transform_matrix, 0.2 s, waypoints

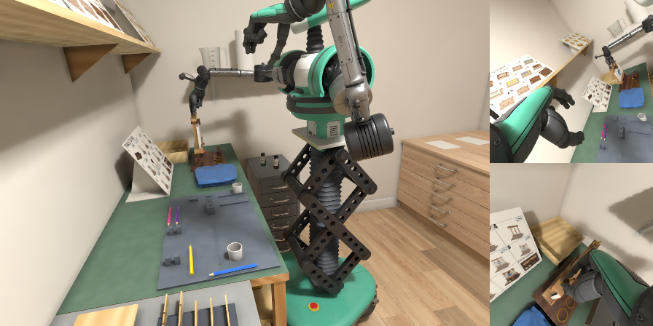R 488 -494 1075, 17 15 -97, 28 -96 -10, 5, tips 16 33 125, 15 61 126, 7 44 74, -10 40 66, -21 39 60. L 301 303 1325, 30 -40 -87, -51 70 -50, 57, tips 15 -11 124, 23 -83 126, 6 -82 126, -10 -40 66, -21 -39 59. Base. Camera 487 1039 1315, -15 -93 -34, -98 19 -8
right matrix: 0.945 0.277 0.173 0.488 0.252 -0.956 0.152 -0.494 0.208 -0.100 -0.973 1.075; gripper: 0.005; thumb: 0.016 0.033 0.125; index: 0.015 0.061 0.126; middle: 0.007 0.044 0.074; ring: -0.010 0.040 0.066; little: -0.021 0.039 0.060
left matrix: -0.809 -0.508 0.297 0.301 -0.588 0.705 -0.397 0.303 -0.008 -0.495 -0.869 1.325; gripper: 0.057; thumb: 0.015 -0.011 0.124; index: 0.023 -0.083 0.126; middle: 0.006 -0.082 0.126; ring: -0.010 -0.040 0.066; little: -0.021 -0.039 0.059
base: 0.000 0.000 0.000

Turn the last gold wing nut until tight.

right matrix: 0.717 0.696 0.045 0.489 0.679 -0.712 0.179 -0.494 0.156 -0.097 -0.983 1.080; thumb: 0.016 0.032 0.125; index: 0.015 0.062 0.126; little: -0.021 0.040 0.060
left matrix: -0.808 -0.506 0.302 0.300 -0.589 0.703 -0.399 0.303 -0.011 -0.500 -0.866 1.325; gripper: 0.058; index: 0.024 -0.083 0.126; little: -0.021 -0.040 0.059
